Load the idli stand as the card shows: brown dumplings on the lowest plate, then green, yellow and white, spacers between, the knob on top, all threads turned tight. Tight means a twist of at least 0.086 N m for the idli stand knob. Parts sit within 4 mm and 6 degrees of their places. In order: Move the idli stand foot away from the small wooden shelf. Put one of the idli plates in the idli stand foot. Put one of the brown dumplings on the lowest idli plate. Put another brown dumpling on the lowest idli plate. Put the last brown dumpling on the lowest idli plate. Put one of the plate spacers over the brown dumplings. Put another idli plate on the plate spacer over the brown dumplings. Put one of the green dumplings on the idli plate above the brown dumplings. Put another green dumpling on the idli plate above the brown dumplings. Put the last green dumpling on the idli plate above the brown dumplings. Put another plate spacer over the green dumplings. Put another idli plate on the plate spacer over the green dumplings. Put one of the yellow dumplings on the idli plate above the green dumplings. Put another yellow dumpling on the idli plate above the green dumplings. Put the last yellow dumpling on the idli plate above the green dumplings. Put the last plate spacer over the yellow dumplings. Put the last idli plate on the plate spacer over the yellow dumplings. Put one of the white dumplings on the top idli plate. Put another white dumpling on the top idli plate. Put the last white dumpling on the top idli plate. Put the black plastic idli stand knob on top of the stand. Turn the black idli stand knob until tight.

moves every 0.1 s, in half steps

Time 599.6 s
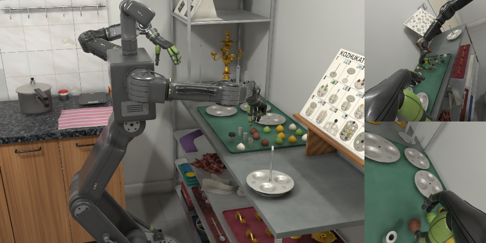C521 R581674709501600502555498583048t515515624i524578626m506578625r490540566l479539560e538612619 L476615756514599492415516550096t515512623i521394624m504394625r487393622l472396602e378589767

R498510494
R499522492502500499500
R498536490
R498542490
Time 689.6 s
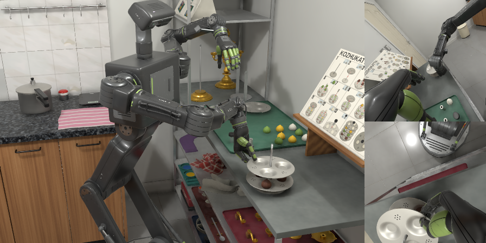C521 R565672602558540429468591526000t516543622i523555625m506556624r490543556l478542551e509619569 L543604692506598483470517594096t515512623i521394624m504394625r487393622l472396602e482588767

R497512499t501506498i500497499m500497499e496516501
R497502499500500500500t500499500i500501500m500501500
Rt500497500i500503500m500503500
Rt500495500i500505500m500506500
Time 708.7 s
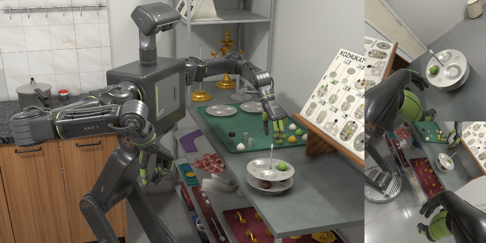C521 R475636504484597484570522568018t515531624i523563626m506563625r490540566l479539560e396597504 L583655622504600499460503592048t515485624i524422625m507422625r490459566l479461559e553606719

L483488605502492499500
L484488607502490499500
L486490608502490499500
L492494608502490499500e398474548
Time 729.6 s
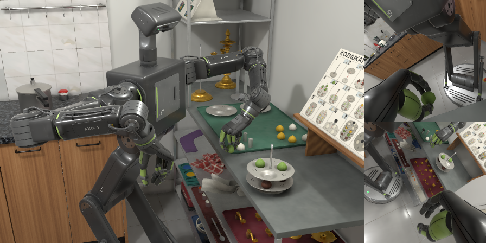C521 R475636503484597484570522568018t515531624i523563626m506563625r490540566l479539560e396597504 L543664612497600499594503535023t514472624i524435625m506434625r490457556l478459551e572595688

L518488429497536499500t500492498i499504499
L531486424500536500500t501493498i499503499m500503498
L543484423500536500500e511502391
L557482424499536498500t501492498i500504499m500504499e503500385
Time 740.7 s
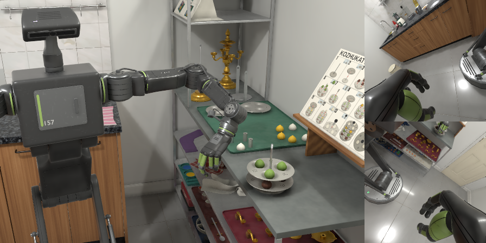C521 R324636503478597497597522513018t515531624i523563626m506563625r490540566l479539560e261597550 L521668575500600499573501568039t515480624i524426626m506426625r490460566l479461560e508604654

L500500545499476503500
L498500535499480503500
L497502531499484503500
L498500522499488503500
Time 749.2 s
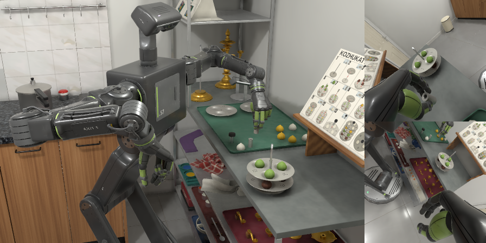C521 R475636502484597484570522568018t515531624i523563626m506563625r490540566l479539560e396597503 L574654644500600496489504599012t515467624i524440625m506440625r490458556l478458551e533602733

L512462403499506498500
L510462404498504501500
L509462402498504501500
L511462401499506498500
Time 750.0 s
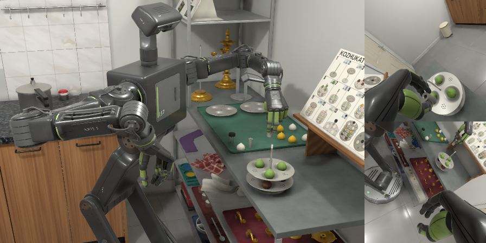C521 R475637502484597484570522568018t515531624i523563626m506563625r490540566l479539560e396597503 L578640604500600496496504600012t515467624i524440625m506440625r490457556l478458551e566596702

L508470415499490498500
L505478436497492499500
L501486459497494499500
L502492482
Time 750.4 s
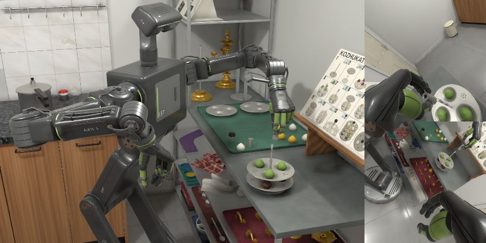C521 R475637502484597484570522568018t515531624i523563626m506563625r490540566l479539560e396597503 L579635587500600496491504599012t515467624i524440625m506440625r490457556l478458551e572593688

hold
L500498504
hold
hold
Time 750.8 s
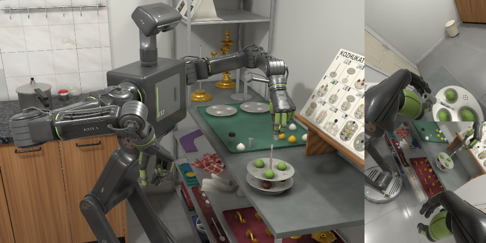C521 R475636502484597484570522568018t515531624i523563626m506563625r490540566l479539560e396597503 L580634585500600495490505599012t515467624i524440625m506440625r490457556l478458551e573593688

hold
L498498505
hold
L498498505
hold
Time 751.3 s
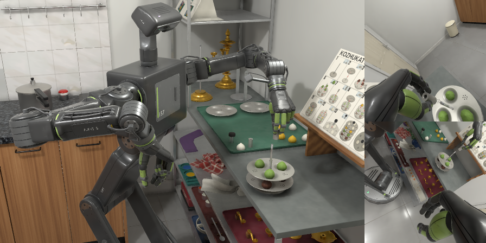C521 R475636502484597484570522568018t515531624i523563626m506563625r490540566l479539560e396597503 L579635586500600495490505599012t515467624i524440625m506440625r490457556l478458551e572593688

hold
hold
L493506505500498500500
L487512510
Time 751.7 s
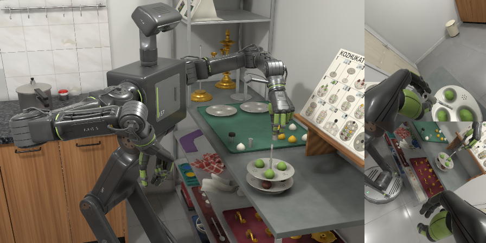C521 R475636502484597484570522568018t515531624i523563626m506563625r490540566l479539560e396597503 L578636586500600495489505599012t515467624i524440625m506440625r490457556l478458551e572593688

L485514510
L487514510
L491512505
L497510503
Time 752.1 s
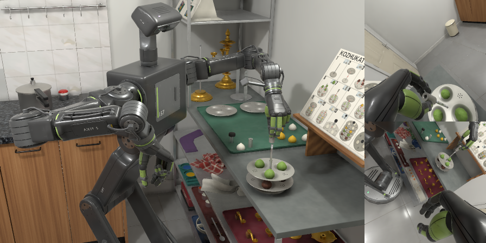C521 R475636502484597484570522568018t515531624i523563626m506563625r490540566l479539560e396597503 L576639587500600495489505599012t515467624i524440625m506440625r490457556l478458551e572594690

L502510499t500489497i499507498e501498497
L506512498
L503510501
L497508503
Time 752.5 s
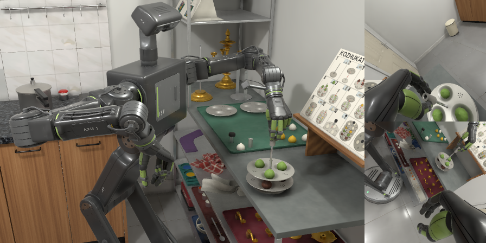C521 R475636502484597484570522568018t515531624i523563626m506563625r490540566l479539560e396597503 L577641587500600495489505599012t515467624i524440625m506440625r490457556l478458551e572595690

L497502503
hold
hold
L499516503501500502500
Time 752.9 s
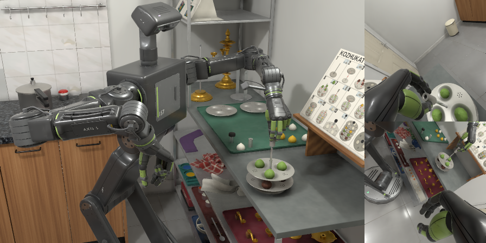C521 R475636502484597484570522568018t515531624i523563626m506563625r490540566l479539560e396597503 L577642587500600495489505599012t515467624i524440625m506440625r490457556l478458551e572595690

L500538504500500506500
L501558504498500516500
L504568505497500525500
L504572505496502527500
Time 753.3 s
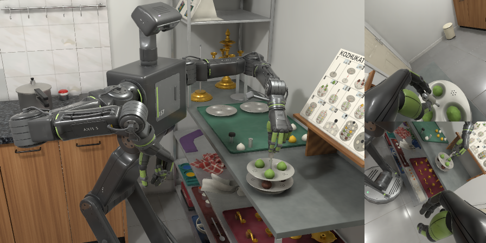C521 R475636502484597484570522568018t515531624i523563626m506563625r490540566l479539560e396597503 L577655587487599494489504599012t515467624i524440625m506440625r490457556l478458551e573601689

L504566505497502525500
L501548504498500518500e502524493
L501530504t501491498i499505499m500504498e501508497
L499514503499500503500t500497499i499502499m500502499
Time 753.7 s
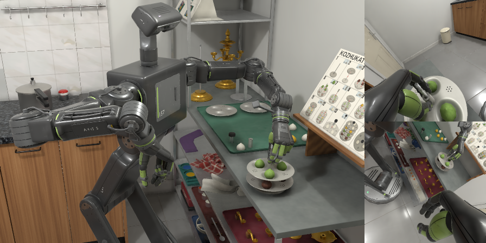C521 R475637502484597484570522568018t515531624i523563626m506563625r490540566l479539560e396597503 L577665587476597493489504599013t515467624i524440625m506440625r490457556l478458551e573607688

Lt500501500i500499500m500499500
Lt500503500i500497500m500497501
Lt500505500i500495500m500495500
Lt500507500i500493500m500492500r500502504l501502502
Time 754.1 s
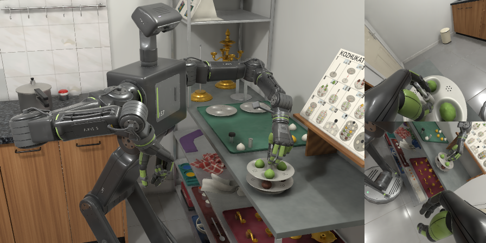C521 R475636502484597484570522568018t515531624i523563626m506563625r490540566l479539560e396597503 L577665587476597493489504599021t515471624i524436625m506436625r490457556l478458551e573607688

L499498503t500505500i500495500m500494500l500501503
Lt500502500m500497500r500502507l501502506
Lr500500504l500501504
Lr500500502
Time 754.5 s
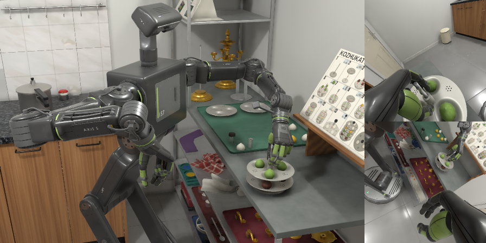C521 R475636502484597484570522568018t515531624i523563626m506563625r490540566l479539560e396597503 L577665587476597493489504599028t515475624i524432625m506432625r490459563l478461557e573607688

Lr500500502l500500502
hold
Lr500500502
L499494503r500500502l500500501
L499480503l500500501
L503464503r500501501
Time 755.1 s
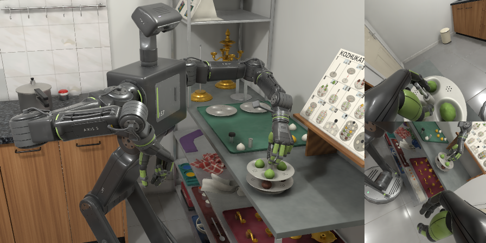C521 R475636502484597484570522568018t515531624i523563626m506563625r490540566l479539560e396597503 L577664587476597493489504599028t515475624i524432625m506432625r490459565l478461559e573607688

L523446504r500501501
L542436503t500506500i500494500m500494500
L540438493499508498500t500509500i500491500m500492500
L529446480499516496500
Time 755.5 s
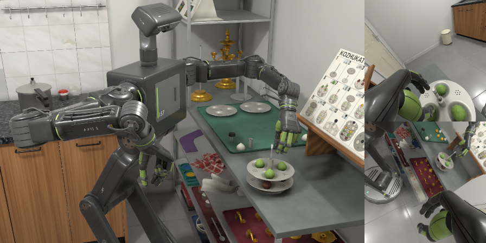C521 R475636502484597484570522568018t515531624i523563626m506563625r490540566l479539560e396597503 L583653587476597493489504599034t515477624i524429625m506429625r490460566l478460559e573603687

L510454464498524494500
L493458453497532493500
L482462449497534493500e513486435
L481466452497534493500e511484434
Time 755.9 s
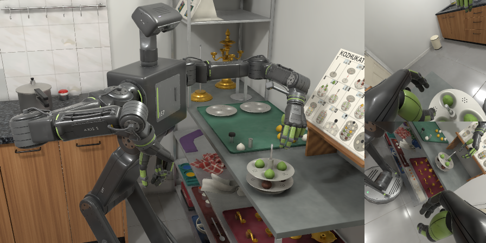C521 R475636502484597484570522568018t515531624i523563626m506563625r490540566l479539560e396597503 L584644579479598496509506599045t514483624i524423625m506424625r490460566l478460559e577601675

L480478460497536493500
L480494471495536493500
L481508484495534491500
L483518496496534491500
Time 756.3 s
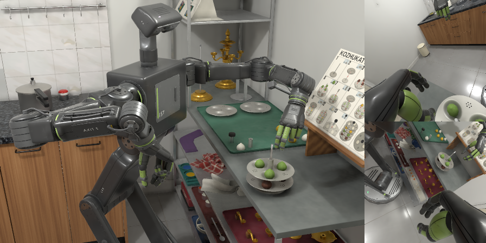C521 R475636502484597484570522568018t515531624i523563626m506563625r490540566l479539560e396597503 L580641570484599499538507592045t514483624i524423625m506424625r490460566l478460559e578602664

L484522504496534491500
L486524508497534493500
L485528510497534493500
L485532512496534491500e499512487
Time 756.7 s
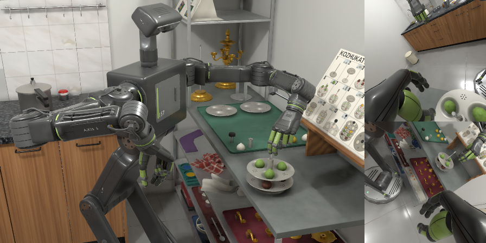C521 R475636502484597484570522568018t515531624i523563626m506563625r490540566l479539560e396597503 L577647571490600500561506579045t514483624i524423625m506424625r490460566l478460559e578605660

L488536518496534491500e499514492
L486540520497534493500e499516492
L488538520498528494500
L491528516498522494500
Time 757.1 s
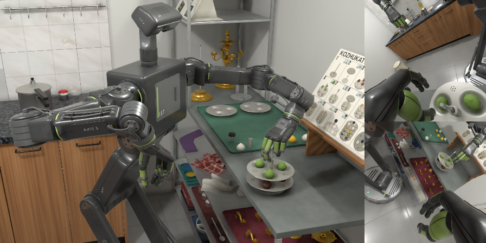C521 R475637502484597484570522568018t515531624i523563626m506563625r490540566l479539560e396597503 L575655574496600499578504563045t514483624i524423625m506424625r490460566l478460559e577608659

L495514510499512496500
L496504506
hold
hold
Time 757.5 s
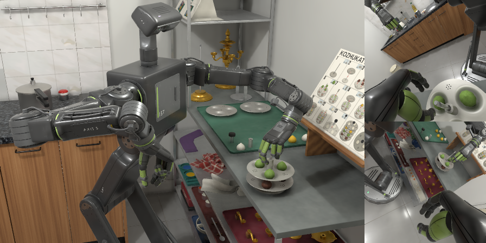C521 R475636502484597484570522568018t515531624i523563626m506563625r490540566l479539560e396597503 L574658575498600499581503558045t514483624i524423625m506424625r490460566l478460559e577610660

L500514504
L500530506498502501500
L500540506
L500540504
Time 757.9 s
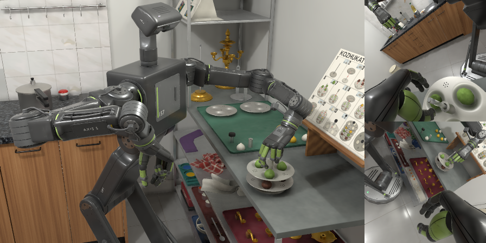C521 R475636502484597484570522568018t515531624i523563626m506563625r490540566l479539560e396597503 L574663576497600498582503558045t514483624i524423625m506424625r490460566l478460559e577613660

L499538503
L499530503
L499518503
hold
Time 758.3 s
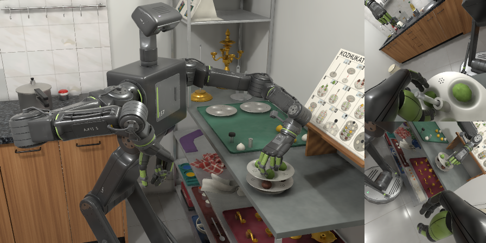C521 R475636502484597484570522568018t515531624i523563626m506563625r490540566l479539560e396597503 L574670576497600498582503558045t514483624i524423625m506424625r490460566l478460559e576616659

hold
Lt501494500i500505500m500504500
hold
Li500505500m500504500
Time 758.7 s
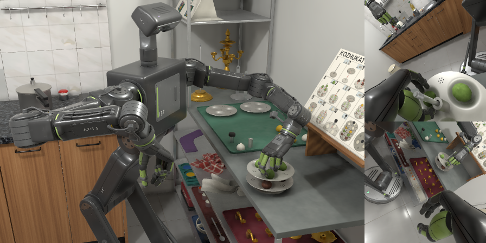C521 R475636502484597484570522568018t515531624i523563626m506563625r490540566l479539560e396597503 L574670576497600498582503558038t515479624i524426625m506426625r490460566l478460559e576616660

Lt500496500i500505500m500504500
Lt500497500i500505500m500504500
Lt500497500m500504500
Lm500501500
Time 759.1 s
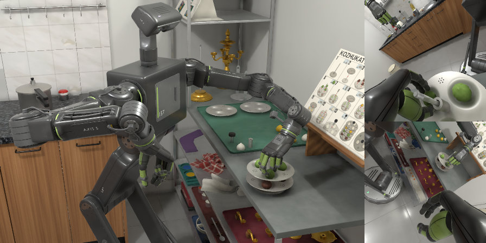C521 R475636502484597484570522568018t515531624i523563626m506563625r490540566l479539560e396597503 L574670576497600498582503558029t515475624i524432625m506431625r490460566l478460559e576616660

Lt500495499i499503499m500502499r500500497l501500498
Lt500499500i500501500m500501500r499500500l501500500
Lt500496499i499503499m500502499r500499498l501500499
Li500502500m500502500r500499498l500500498
L501496502r500500497
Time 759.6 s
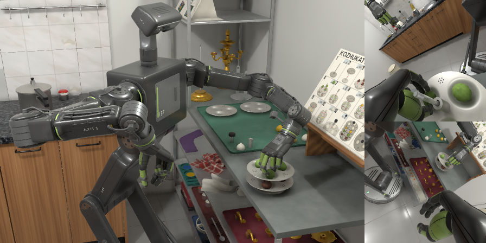C521 R475636502484597484570522568018t515531624i523563626m506563625r490540566l479539560e396597503 L574670576497600498582503558026t515473624i524433625m506432625r490459563l479460557e576616660

L500494500i500502500r500500497l500500498
L496496500m500502500l500499498
L494500502i500502500r500499498
L490502506t500498500e501492504
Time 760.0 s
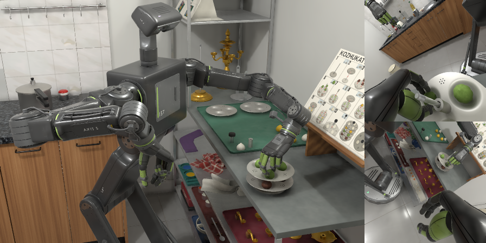C521 R475636502484597484570522568018t515531624i523563626m506563625r490540566l479539560e396597503 L574670575497600498582503558023t515472624i524435625m506433625r490459561l478460555e576616659

L486500508e501492508
L486498508m500502499
L488500507t500499500
L498500505t501500500m500501500r500500501l501501501
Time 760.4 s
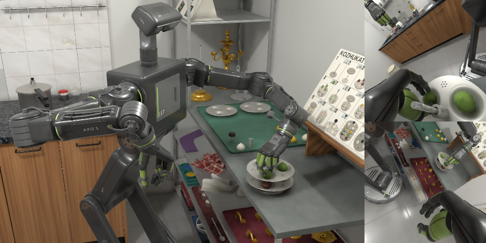C521 R475637502484597484570522568018t515531624i523563626m506563625r490540566l479539560e396597503 L571670576497600498582503557023t514472624i524435625m506434625r490459560l478459555e577615661

L507500502l500501501
Lt501500500i500501500l500500501
L505498502t500501500i500499500m500499500r500500499l500499499
Lt499503500i500496500m500496500
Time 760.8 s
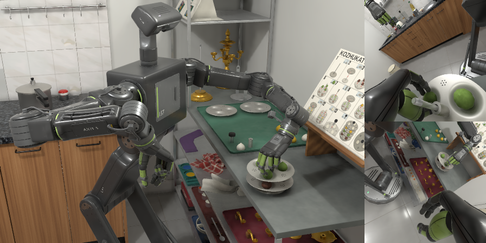C521 R475636502484597484570522568018t515531624i523563626m506563625r490540566l479539560e396597503 L573670576497600498582503558024t515473624i524435625m506434625r490459561l478459555e577615660

Lt499505500i500494500m500494500
Lt500509500i500491500m500493500r500500502l500500502
Lt500508500i500494500l500500502
Lt500504500
